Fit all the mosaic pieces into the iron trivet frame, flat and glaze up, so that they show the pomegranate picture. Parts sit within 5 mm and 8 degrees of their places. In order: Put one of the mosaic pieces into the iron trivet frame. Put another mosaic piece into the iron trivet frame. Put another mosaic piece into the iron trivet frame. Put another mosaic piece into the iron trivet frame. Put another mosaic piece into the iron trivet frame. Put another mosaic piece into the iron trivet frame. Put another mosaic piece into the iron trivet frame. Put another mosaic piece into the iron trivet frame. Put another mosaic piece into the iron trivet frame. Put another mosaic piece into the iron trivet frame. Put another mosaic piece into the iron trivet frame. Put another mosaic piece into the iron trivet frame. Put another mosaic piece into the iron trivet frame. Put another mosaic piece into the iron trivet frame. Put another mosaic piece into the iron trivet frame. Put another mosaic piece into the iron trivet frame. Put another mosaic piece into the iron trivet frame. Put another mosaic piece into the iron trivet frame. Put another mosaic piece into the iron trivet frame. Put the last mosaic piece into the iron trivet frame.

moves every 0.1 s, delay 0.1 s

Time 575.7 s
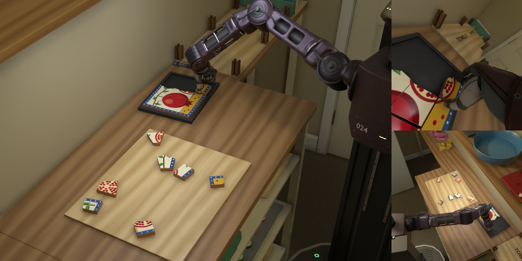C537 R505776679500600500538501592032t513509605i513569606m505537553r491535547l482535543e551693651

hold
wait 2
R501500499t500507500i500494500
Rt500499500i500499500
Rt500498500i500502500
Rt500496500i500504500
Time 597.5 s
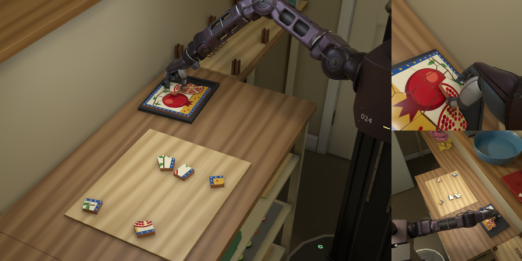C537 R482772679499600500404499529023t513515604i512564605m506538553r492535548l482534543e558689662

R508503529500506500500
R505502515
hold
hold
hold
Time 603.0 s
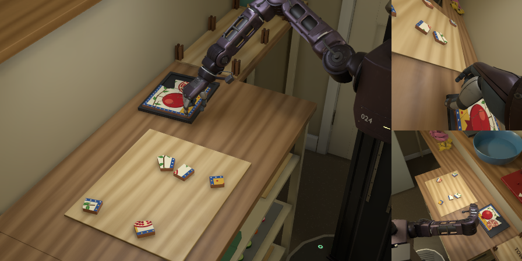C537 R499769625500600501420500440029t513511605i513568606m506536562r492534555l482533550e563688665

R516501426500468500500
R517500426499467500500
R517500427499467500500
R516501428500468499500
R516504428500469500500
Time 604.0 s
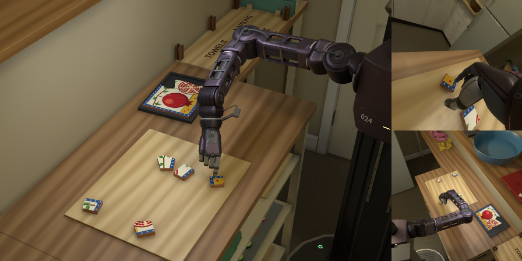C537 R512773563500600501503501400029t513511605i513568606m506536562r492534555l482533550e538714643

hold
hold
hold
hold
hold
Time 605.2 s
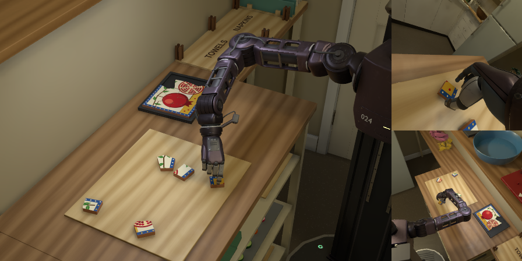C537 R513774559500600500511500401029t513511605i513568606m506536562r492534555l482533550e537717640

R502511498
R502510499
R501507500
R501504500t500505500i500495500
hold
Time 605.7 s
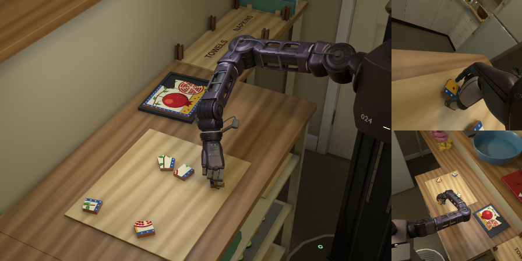C537 R513779558500600500511500401028t513511605i513567606m506536562r492534555l482533550e536718639

Rt500505500i500495500
Rt500504500i500493500
Rt500504500i500493500
Rt500501500i500497499
Rt500506499i500494498m500500499r500500499
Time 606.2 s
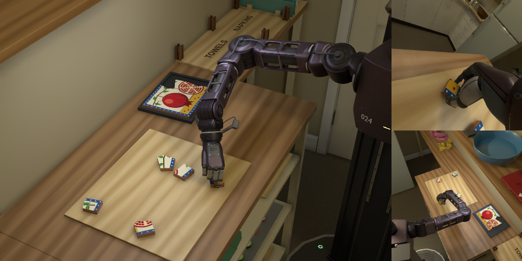C537 R513779558500600500511500401021t513515605i513561606m506536562r492534555l482533550e536718639

Rt501511498i501490497m500500497r500500497l500500498
Rt501513497i501488497l501500498
R501496499m500500497l501500498
R501491499t501513498i502488498m500500497r500500498l501500498
R501485499r500500498
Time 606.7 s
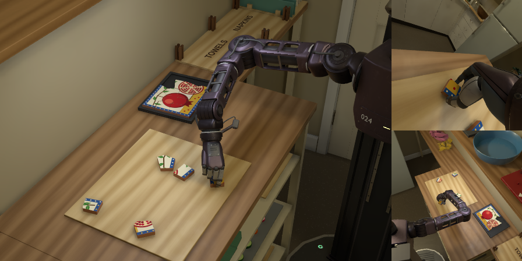C537 R513778558500600500511500401020t513516604i512560605m506536558r492534552l483533547e536718639

R501482502500501500500m500500497r500500498l500500498
R501485511500505500500
R500490522500511500500i501487497m500500497r500500498l500500498
R500494539500518500500
R500496553500524500500
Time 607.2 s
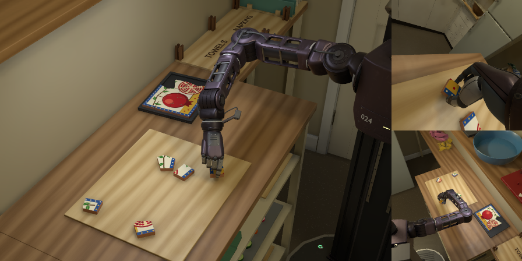C537 R513772564500600500502500400019t513517605i513561606m506537554r492534550l482533545e538714643

R500498565500529500500t500512497m500501499r500501498l500501499
R500499570500531499500
R500499571501532500500e539458528
R500499571501533500500e539462523
R500499570501532500500r499501499l500501499
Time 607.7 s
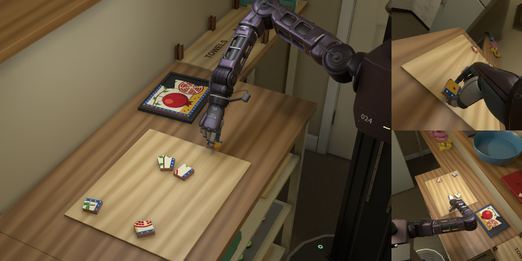C537 R512771599500600500449500414020t512517604i513561605m506537553r492535548l482534544e558691663

R499499571500532500500
R499500571500533500500
R499500570500533500500
R499499570501533500500
R499499571501533500500
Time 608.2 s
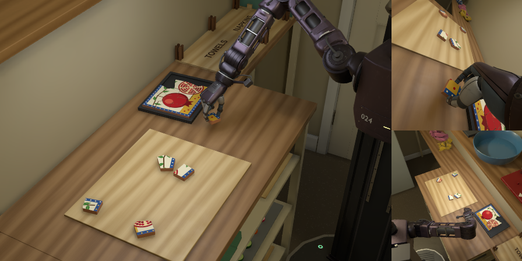C537 R512771630500600500415500448020t512517604i513561605m506537553r491535547l482535543e572683668

R499499571501533500500
R499500571501532500500e527511511
R499500571501533500500
R499501570500532500500
R499502567500531500500
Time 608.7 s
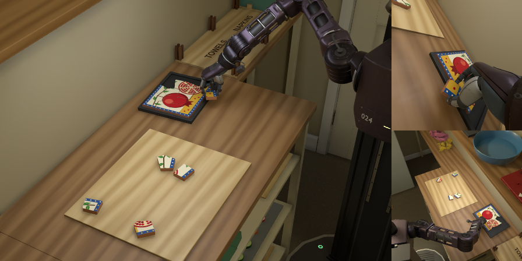C537 R511771665500600500400500500020t512517604i513561605m506537553r491535547l482535543e587687674

R498502560501528500500
R498503548501523500500
R498502535501517500500
R498501518501509500500
R499500505
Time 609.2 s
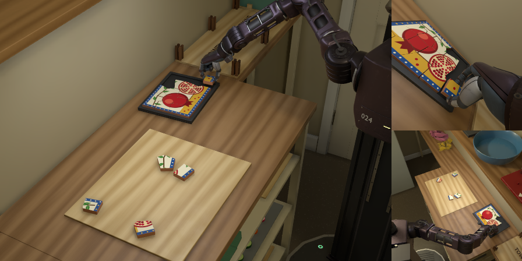C537 R511773690500600500407500538020t512517604i513561605m506537553r491535547l482535543e588691675

hold
hold
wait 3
R499499497
hold
Rt502512498r500501500
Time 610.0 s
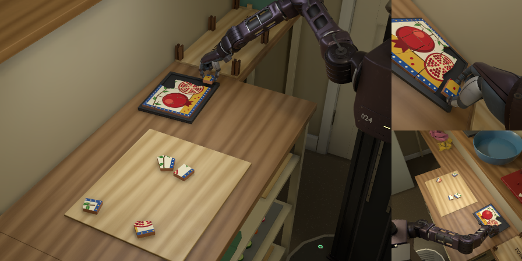C537 R510773690500600500408500539020t512517604i513561605m506537553r491535547l482535543e588691675

hold
hold
R500502497
R499504496500501500500
R499506496
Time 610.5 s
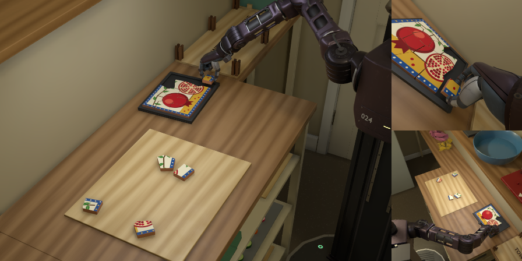C537 R510773690500600500408500538020t513516604i513560605m506537553r491536547l482535543e588691676

R500506498
R500505498
R500503498
R501502497
R501501496
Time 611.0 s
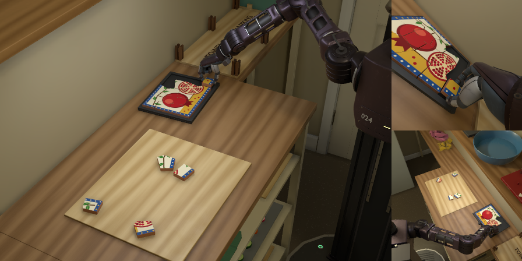C537 R510776690500600500408500539020t513516604i513560605m506537553r491536547l482535543e587694676

R501500496
R501500497
R501503498
R500506498
R500505498
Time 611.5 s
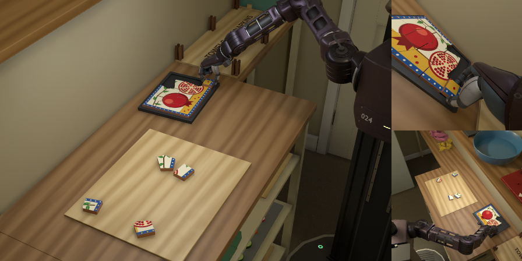C537 R510777689500600500408500539020t513516604i513560605m506537553r491536547l482535543e587694676

hold
hold
hold
hold
hold
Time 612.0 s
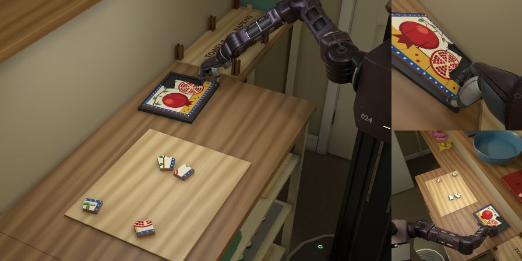C537 R510778689500600500408500539020t513517604i513561605m506537553r491536547l482535543e587696676

Rt500512497
R501500499
hold
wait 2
Rt501506499i501493499
Rt500500501i500499500
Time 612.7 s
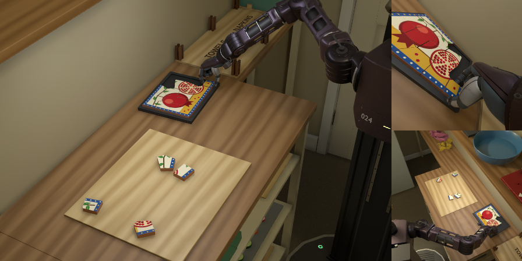C537 R510778689500600500408500539020t512517604i513561605m506537553r491536547l482535543e587696676

Rt500498500i500502500
Rt500496500i500504500
hold
hold
Rt500499500i500502500m500499502r500500501l500500501
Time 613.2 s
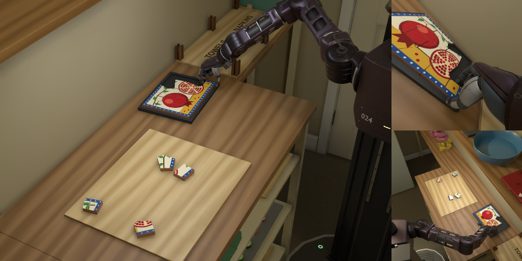C537 R511778689500600500408500539025t512513604i513565606m506537553r491536547l482535543e587696676

Ri500501500m500500505r500500503l501498502
R500497498m500499506r500499503l500498504
R500495498m500500505r500498505l500499503
R501491498m500500504r500499503
R501487498m500500503r500500503l500500501
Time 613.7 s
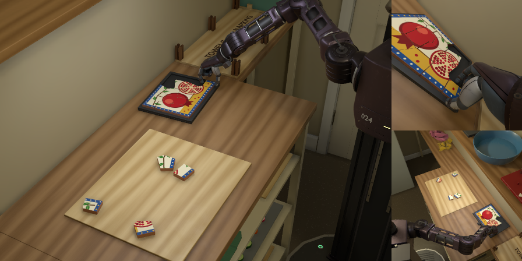C537 R511777689500600500408500539027t512512604i513566606m506537559r492534552l482533547e587695676

R500485493500497501500t501493501i500507500r500500502l500500501
R499484484499491501500l501500501
R497486470498483501500t500494500r500500501l501500501e497485496
R495489455497475500500r500500501l500500501e492483494
R494493443495469500500l500500501e491492496
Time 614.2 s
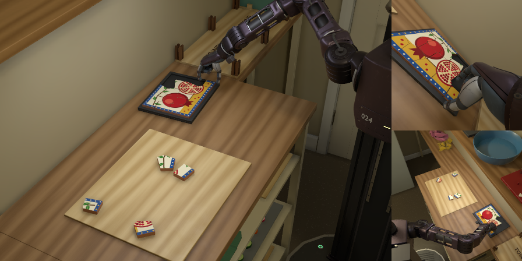C537 R510770679499600498402500521037t513505605i513573606m506536562r492534554l482533548e588688675

R493497435495465500500i500501500l500500501e496511502
R492499431494463500500r500499501l500500501
R492500429494461499500
R492499430494461499500
R492499429495461498500l501500501
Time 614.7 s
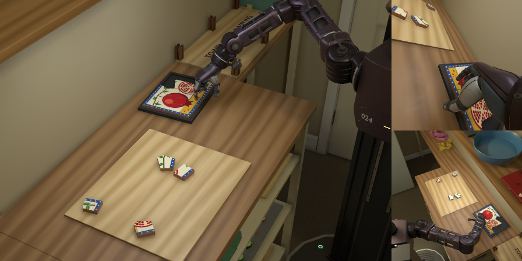C537 R507770651503599491405500467038t512505604i513573606m506536562r492534556l482533549e586695676

R492499430496462497500
R492499430496461497500
R492500431496462496500
R492500431497462496500
R492500430498462495500
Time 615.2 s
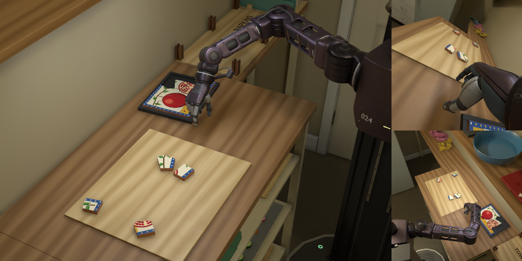C537 R503769618516598489444500417038t512505604i513574606m506536562r492533556l482533550e568707670

R492500430498462495500
R492501431498463495500
R493502436499465495500
R495502445500471496500
R497502457500478497500
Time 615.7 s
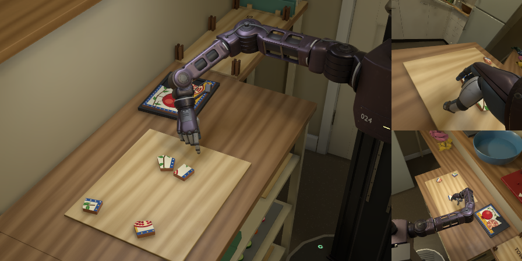C537 R500770586528596500501500400038t512505604i513574606m506536562r492533556l482533550e540708646

R499502473500486499500
R500501488500493500500
hold
hold
hold
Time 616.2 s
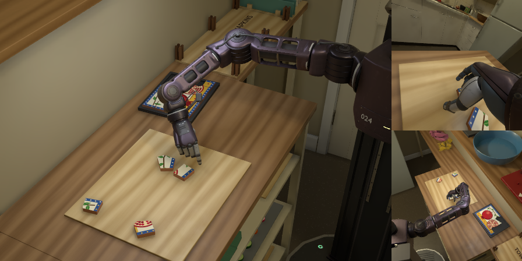C537 R499771577529596505519500402038t512505604i513574606m506536562r492533556l482533550e532709632

hold
R501499499
R501499500
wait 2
R501499500 B503501500
B511503500
B522506500
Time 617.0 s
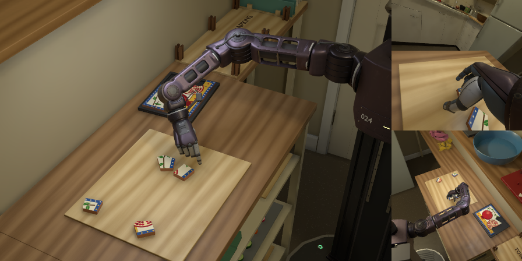C537 R499770577529596505518500402038t512505604i513574606m506536562r492533556l482533550e532709632

B534509500
B545512500
B554515500
B560517499
B564518499
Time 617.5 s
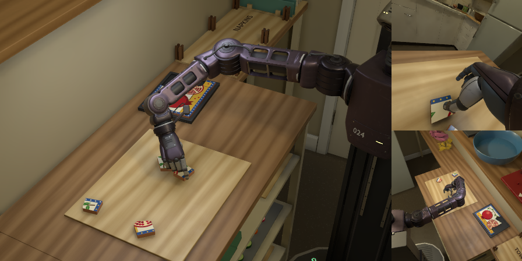C537 R486770555529596505518500402038t512505604i513574606m506536562r492533556l482533550e519709609

B566518500
B566518500
B563518500
B557516500
B550514500
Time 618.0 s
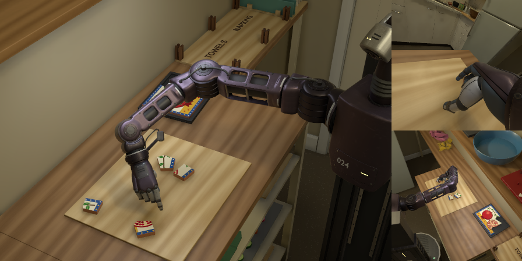C537 R471771527529596505518500402038t512505604i513574606m506536562r492533556l482533550e506709585

B542512500
B532509500
B520505500
hold
hold
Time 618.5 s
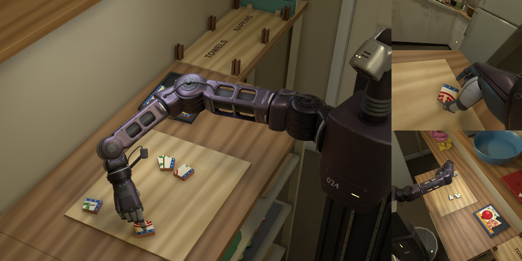C537 R462771512529596505518500402038t512505604i513574606m506536562r492533556l482533550e496709567

hold
hold
hold
hold
hold
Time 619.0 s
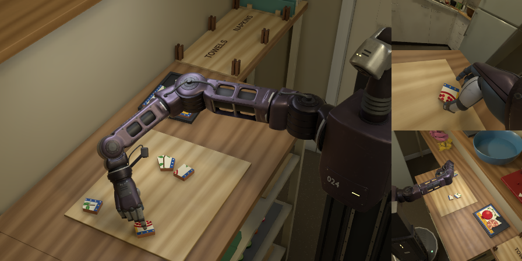C537 R463771512529596505518500402038t512505604i513574606m506536562r492533556l482533550e496709567

hold
R502507499
R502514497
R501516497
R501512498
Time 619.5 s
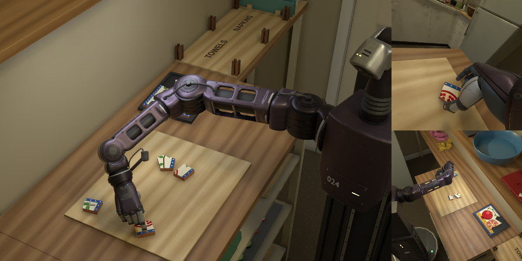C537 R463774512529596505518500402038t512505604i513574606m506536562r492533556l482533550e496710566

R501510500500500500500
R501509500
R501506500
R501503499t500505500i500496500
hold
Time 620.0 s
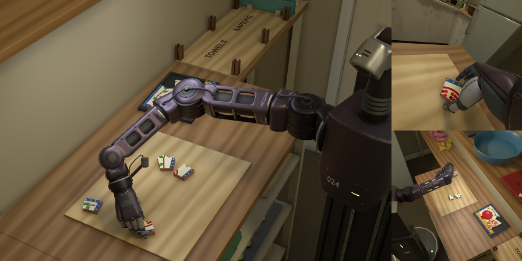C537 R463779512529596505518500402038t512505604i513573606m506536562r492533556l482533550e495712564

hold
R501500500t500504500i500496500
Rt500504500i500496500
Rt500504500i500496500
Rt500501500i500498500
Rt500505499i500494499m500500499r500500499l500500499
Rt501510499i501489499m500500497r500500497l500500498
Rt501512499i501488499
R501498500t501513498i501487498m500500497l501500498
R501495500t501514498m500500497r500500498l501500498
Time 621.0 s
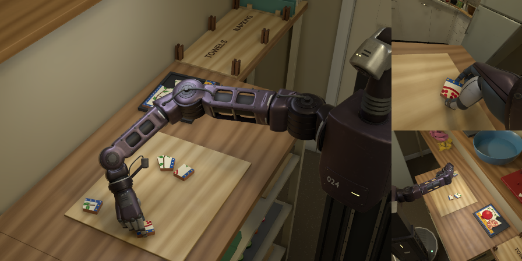C537 R463779512529596505518500402027t513512604i513566606m506536559r492533553l482533548e495712564

R501491499r500500498
R501485499m500500497r500500498l500500498
R501482501500501500500
R502482506500505500500m500500498r500500498l500500498
R502485514500512500500
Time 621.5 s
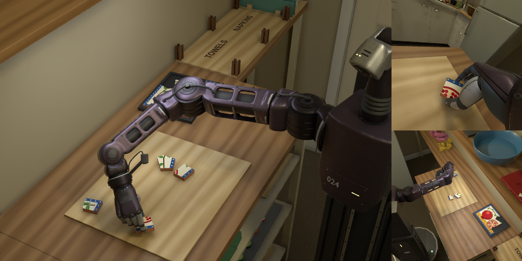C537 R463773512529596505517500402027t513512604i512566605m506537555r492533551l482533546e496710567

R503490524500520500500m500501498r500500498l500501498
R503495533500527500500
R504499540500533500500
R504499542500536500500t500513498r500501499l500501499
R505499543500537500500
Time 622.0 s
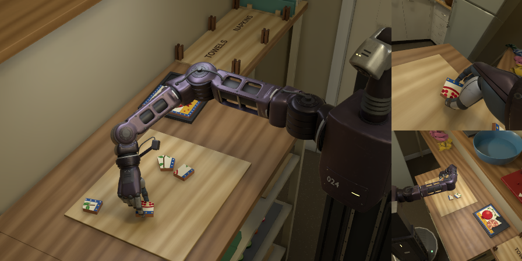C537 R463770524529596495483500401027t513512604i512566605m506538553r492533549l482534544e505709583

R505499543500537500500e544499539
R504500544500537500500
R504500543500537500500r499501499
R504499543500537500500
R505500543500538500500
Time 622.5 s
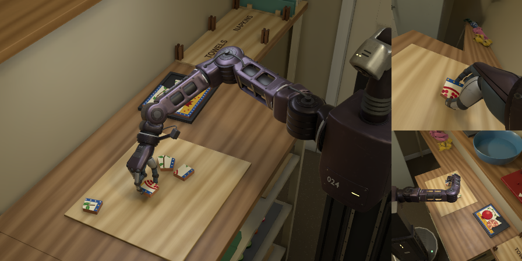C537 R465770544521596479429500429027t512512604i512566605m506538553r492534548l482535543e525707601

R504500543500538500500
R504500542500537500500r500501500e519465505
R504499538500534500500e513468501
R504499534500532499500e516486504
R504499533500532500500e526511511
